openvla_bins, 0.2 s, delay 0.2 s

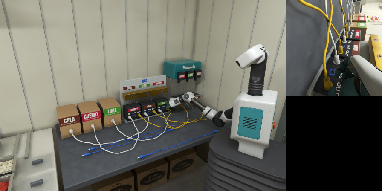R 234 109 1663, -35 37 86, -89 17 -43, 12, tips 18 28 106, 17 66 108, 6 43 73, -10 41 64, -21 40 58. Base. Camera 753, 0 -94 -35

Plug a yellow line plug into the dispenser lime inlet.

156 127 121 127 154 138 32 128 128 128 128 128 128 128 128 128 128 128 128 128 128 128 128 128 128
